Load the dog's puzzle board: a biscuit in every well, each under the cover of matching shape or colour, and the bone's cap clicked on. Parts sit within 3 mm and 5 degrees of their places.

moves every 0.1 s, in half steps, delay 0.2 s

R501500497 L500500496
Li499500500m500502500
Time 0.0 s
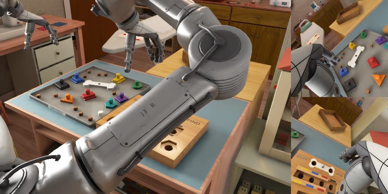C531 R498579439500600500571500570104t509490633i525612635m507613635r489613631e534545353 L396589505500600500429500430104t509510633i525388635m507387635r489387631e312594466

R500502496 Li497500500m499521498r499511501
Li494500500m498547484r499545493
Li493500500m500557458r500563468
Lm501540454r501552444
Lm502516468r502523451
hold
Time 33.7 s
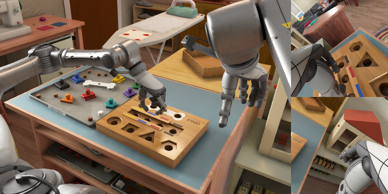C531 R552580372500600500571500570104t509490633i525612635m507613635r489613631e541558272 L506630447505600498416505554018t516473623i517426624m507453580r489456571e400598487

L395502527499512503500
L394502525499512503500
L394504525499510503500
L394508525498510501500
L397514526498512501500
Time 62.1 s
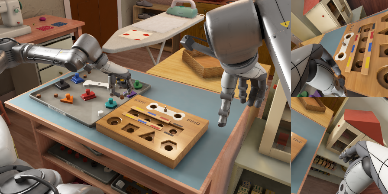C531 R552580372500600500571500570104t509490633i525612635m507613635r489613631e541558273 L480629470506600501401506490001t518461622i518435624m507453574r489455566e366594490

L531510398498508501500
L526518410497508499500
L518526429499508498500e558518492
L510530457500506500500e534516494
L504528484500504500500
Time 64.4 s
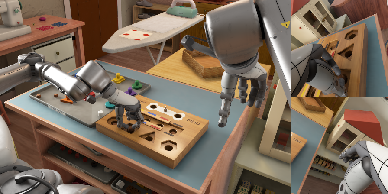C531 R552580372500600500571500570104t509490633i525612635m507613635r489613631e541558272 L489642437505600500400505501001t518461622i518435624m507453574r489455566e389608488

L498502501
hold
hold
L497500499t500497499i500502499
L497498499t500499500i500501500
L497496499t500501500i500499500
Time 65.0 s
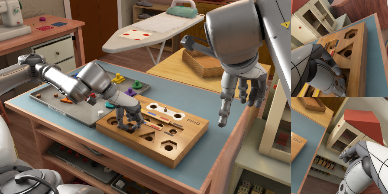C531 R552580372500600500571500570104t509490633i525612635m507613635r489613631e541558272 L489642437505600500400505501001t518461622i518435624m507453574r489455566e389608488

L497492499
L497482499t499504500i499497500m500500502r500500502
L497472502t499507500i499494500r500501504
L493458511500498500500t498510500i499491500m500500502r500501504
L484450528500496500500m500500502r500501503
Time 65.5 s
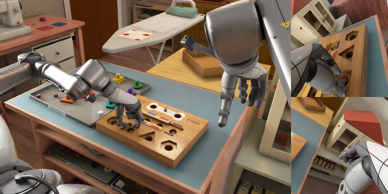C531 R552580372500600500571500570104t509490633i525612635m507613635r489613631e541558273 L489639437505600500400505501005t517464622i518433624m507453575r489456567e389607488

L470458559500492500500t499505500i500497500m500500504r500500502
L457476585500490500500
L451490598500488500500
L452496603500488500500
L452500603500488500500e418470495
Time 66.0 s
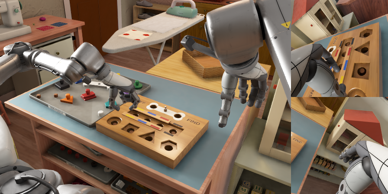C531 R552580372500600500571500570104t509490633i525612635m507613635r489613631e541558272 L481629454505600500400505493018t516473622i518425624m507453580r489456571e373596490

L452502600500488500500
L452502600500488500500
L452500600500488500500
L451502601500486500500
L451502601502486499500
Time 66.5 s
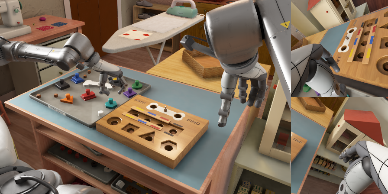C531 R552580372500600500571500570104t509490633i525612635m507613635r489613631e541559273 L469629479505600500402505483018t516473622i518425624m507453580r489456571e356591488

L452502600503488501500
L452500600501488502500
L452502600500486500500e476484491
L451502598502488499500e482486492
L451502598503488501500e487490494
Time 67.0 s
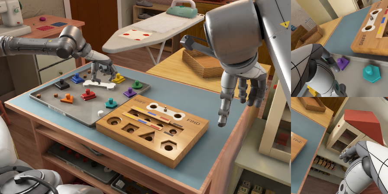C531 R552580373500600500571500570104t509490633i525612635m507613635r489613631e541559273 L457629507505600501404505472018t516473622i518425624m507453580r489456571e343586484

L453502597501488502500e496494498
L452500600500486500500
L452500600502486499500
L452502600503488501500
L454500599501488502500
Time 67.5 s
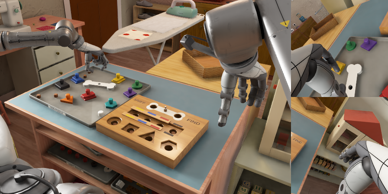C531 R552580373500600500571500570104t509490633i525612635m507613635r489613631e541558272 L444629534505600501408505461018t516473622i518425624m507453580r489456571e340584483

L453504597501488502500
L455508596503488501500
L456520595503486501500
L460536586503486501500
L473554557503490501500
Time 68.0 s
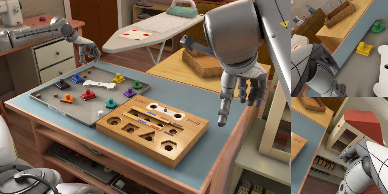C531 R552580373500600500571500570104t509490633i525612635m507613635r489613631e541558272 L431630562505600502413505451018t516473622i518425624m507453580r489456571e345587485

L487562526503492501500
L496552505e505516501
L499534498
L501516497
L501506497500500500500
